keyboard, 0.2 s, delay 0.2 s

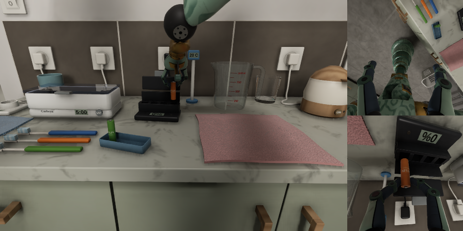R 0 100 508, -8 82 57, -99 0 -14, 10, tips 0 -10 96, 0 11 97. L -204 -156 158, 0 100 0, 72 0 70, 83, tips 0 50 96, 0 -49 97. Camera 196, 0 35 94, 100 0 0

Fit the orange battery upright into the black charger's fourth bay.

R> d1 f12 x10
